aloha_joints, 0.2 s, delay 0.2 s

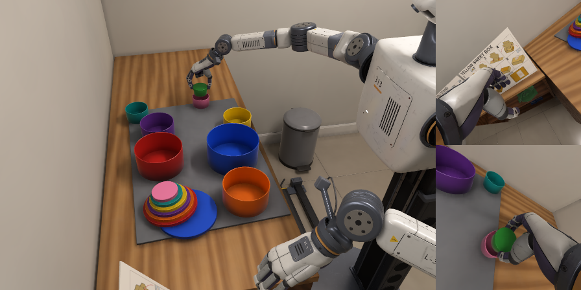R joints 31 75 -38 58 88 -41 -8, 523 -704 108, 1 1 -100, 95 -30 1, 59, tips 15 11 124, 24 84 125, 6 84 125, -10 42 56, -22 42 51. L joints 69 79 -63 123 64 -71 46, 500 340 273, 0 0 -100, -100 0 0, 62, tips 15 -8 124, 21 -85 126, 4 -85 125, -12 -87 121, -27 -88 109. Torso joints 766. Base. Camera 689 682 935, -13 -75 -64, -98 18 -1
[1.200, 1.382, -1.094, 2.144, 1.125, -1.231, 0.797, 0.64, 0.015, -0.008, 0.124, 0.021, -0.085, 0.126, 0.004, -0.085, 0.125, -0.012, -0.087, 0.121, -0.027, -0.088, 0.109, 0.540, 1.308, -0.655, 1.013, 1.528, -0.718, -0.143, 0.61, 0.015, 0.011, 0.124, 0.024, 0.084, 0.125, 0.006, 0.084, 0.125, -0.010, 0.042, 0.056, -0.022, 0.042, 0.051, 0.766, 0.000, 0.000, 0.000]

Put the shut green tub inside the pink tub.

[1.200, 1.382, -1.094, 2.145, 1.125, -1.231, 0.797, 0.65, 0.015, -0.008, 0.124, 0.021, -0.086, 0.126, 0.004, -0.085, 0.125, -0.012, -0.086, 0.121, -0.027, -0.088, 0.109, 0.523, 1.259, -0.658, 0.967, 1.521, -0.687, -0.168, 0.46, 0.016, 0.029, 0.122, 0.023, 0.075, 0.125, 0.006, 0.075, 0.124, -0.010, 0.043, 0.056, -0.021, 0.041, 0.051, 0.766, 0.000, 0.000, 0.000]
